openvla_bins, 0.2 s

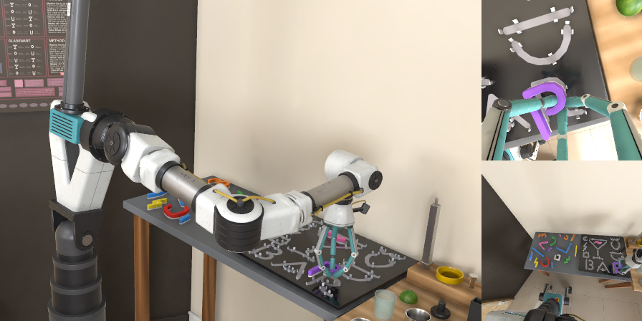R 242 293 1584, -5 95 32, -6 32 -95, 8, tips 0 -12 199, 7 6 198, -8 6 198. Base. Camera 833, 5 -94 -32

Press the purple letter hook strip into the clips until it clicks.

128 128 128 128 127 128 10 128 128 128 129 127 128 127 128 128 128 128 128
